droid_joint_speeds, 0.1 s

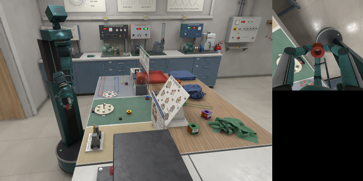R joints 46 6 139 23 -109 159, 323 -192 124, 0 0 -100, -98 18 0, 33, tips 0 -26 151, 22 13 152, -21 12 152. Torso joints 712. Base. Camera 1391 -719 752, -55 72 -42, 80 60 -1

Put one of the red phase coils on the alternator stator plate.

[-0.65, -0.16, 0.14, 0.03, 0.03, -0.06, 0.87, 0.000, 0.000, 0.000, 0.000, 0.000, 0.000, 0.000, 0.000, 0.000, 0.000, 0.000, 0.000, 0.00]
